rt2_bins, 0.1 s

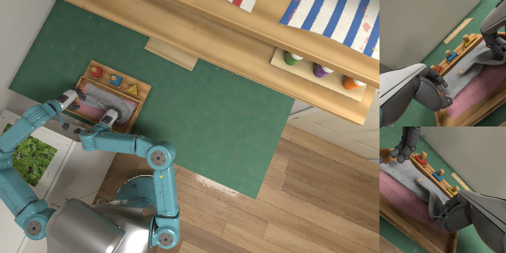R 561 48 894, 0 0 -100, 94 -35 0, 0, tips 16 41 122, 22 55 125, 4 55 124. L 629 208 927, 3 -1 -100, -94 35 -3, 26, tips 15 -26 124, 22 -68 126, 4 -66 125. Base. Camera 437 -305 1932, 11 0 -99, 6 -100 0

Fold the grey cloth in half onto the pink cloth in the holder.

0 128 128 128 128 128 128 255 128 128 128 128 128 128 128 128 128 134 123 128 127 126 128 184 128 128 128 128 128 128 128 128 128 128 128 128
